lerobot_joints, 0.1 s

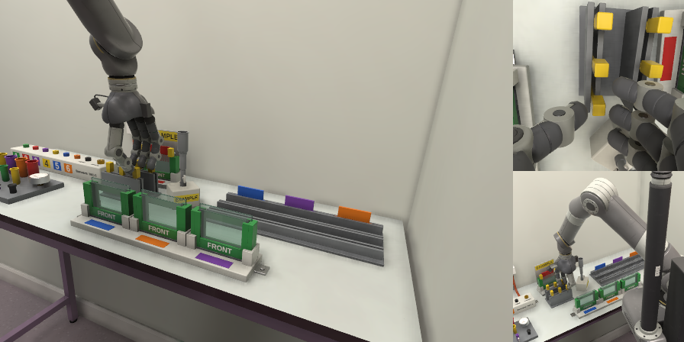R joints -62 41 -29 106 18 40 -10, 506 347 108, 12 3 -99, 95 28 12, 21, tips 0 -23 176, 30 22 178, 0 21 179, -30 22 178. Torso joints 820. Camera 120 -325 328, 76 58 -30, 62 -78 7
{"j1.pos": -62.2, "j2.pos": 40.8, "j3.pos": -29.0, "j4.pos": 105.6, "j5.pos": 18.2, "j6.pos": 39.8, "j7.pos": -9.6, "grip.pos": 14, "thumb_x.pos": 0.0, "thumb_y.pos": -23.2, "thumb_z.pos": 175.7, "index_x.pos": 30.3, "index_y.pos": 21.8, "index_z.pos": 178.0, "middle_x.pos": 0.0, "middle_y.pos": 21.2, "middle_z.pos": 178.5, "ring_x.pos": -30.3, "ring_y.pos": 21.8, "ring_z.pos": 178.3, "t1.pos": 820.4}

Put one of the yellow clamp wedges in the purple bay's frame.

{"j1.pos": -61.4, "j2.pos": 41.9, "j3.pos": -28.1, "j4.pos": 105.6, "j5.pos": 19.4, "j6.pos": 38.1, "j7.pos": -9.8, "grip.pos": 14, "thumb_x.pos": 0.0, "thumb_y.pos": -23.3, "thumb_z.pos": 175.6, "index_x.pos": 30.3, "index_y.pos": 21.4, "index_z.pos": 178.7, "middle_x.pos": 0.0, "middle_y.pos": 21.3, "middle_z.pos": 178.5, "ring_x.pos": -30.3, "ring_y.pos": 21.1, "ring_z.pos": 178.2, "t1.pos": 820.5}
